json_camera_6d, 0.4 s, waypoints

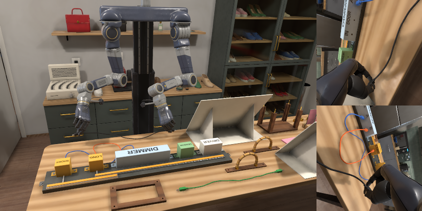R -407 137 1202, -43 90 11, 53 35 -77, 0, tips 15 37 123, 16 59 125, 7 45 63, -10 42 56, -22 41 51. L 68 135 1322, 46 69 56, 1 -64 77, 2, tips 15 -35 124, 16 -58 125, 7 -45 63, -10 -43 56, -22 -41 51. Base. Camera 704, 3 -91 -41
{"right": {"position": [-0.407, 0.137, 1.202], "rotation": [0.732, 0.267, 0.627, 0.532, 0.350, -0.771], "gripper": 0.000, "thumb": [0.015, 0.037, 0.123], "index": [0.016, 0.059, 0.125], "middle": [0.007, 0.045, 0.063], "ring": [-0.010, 0.042, 0.056], "little": [-0.022, 0.041, 0.051]}, "left": {"position": [0.068, 0.135, 1.322], "rotation": [-0.886, 0.352, 0.303, 0.011, -0.636, 0.772], "gripper": 0.002, "thumb": [0.015, -0.035, 0.124], "index": [0.016, -0.058, 0.125], "middle": [0.007, -0.045, 0.063], "ring": [-0.010, -0.043, 0.056], "little": [-0.022, -0.041, 0.051]}, "base": [0.000, 0.000, 0.000]}

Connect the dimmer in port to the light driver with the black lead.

{"right": {"position": [-0.345, 0.108, 1.196], "rotation": [0.609, 0.192, 0.770, 0.712, 0.296, -0.637], "gripper": 0.000, "thumb": [0.017, 0.051, 0.118], "index": [0.018, 0.044, 0.120], "middle": [0.007, 0.045, 0.063], "ring": [-0.010, 0.042, 0.056], "little": [-0.021, 0.040, 0.053]}, "left": {"position": [0.073, 0.138, 1.301], "rotation": [-0.815, 0.198, 0.545, 0.222, -0.761, 0.609], "gripper": 0.000, "thumb": [0.015, -0.041, 0.122], "index": [0.016, -0.052, 0.123], "middle": [0.007, -0.045, 0.063], "ring": [-0.010, -0.043, 0.056], "little": [-0.021, -0.041, 0.051]}, "base": [0.001, -0.001, 0.000]}
